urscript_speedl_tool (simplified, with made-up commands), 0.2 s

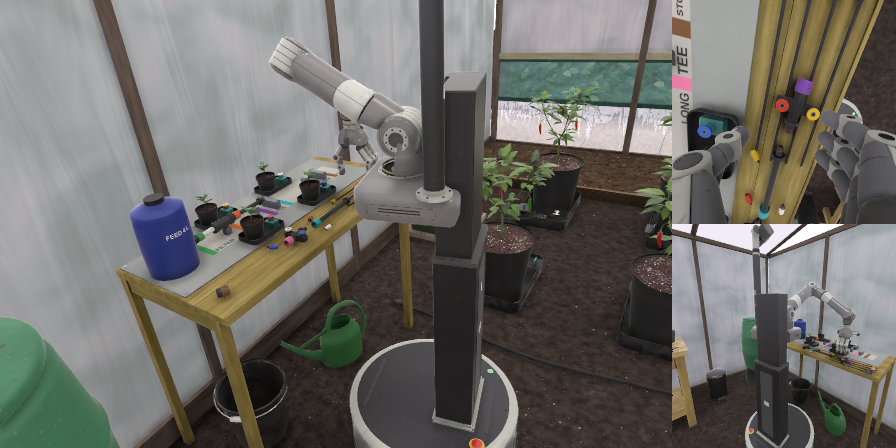R 0 700 1740, 0 100 -1, 91 -1 -43, 93, tips 0 -59 176, 30 57 178, 0 57 178, -30 57 178. Base. Camera 794, -5 47 88, 99 11 0

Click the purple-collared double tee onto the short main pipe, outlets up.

speedl(in_tool([0.081, 0.078, 0.099, 0.04, -0.01, 0.78]), a=5)
rq_move(98)
set_thumb([0.000, 0.000, 0.000])
set_index([0.000, 0.000, 0.000])
set_middle([0.000, 0.000, 0.000])
set_ring([0.000, 0.000, 0.000])
set_base([0.000, 0.000, 0.00])
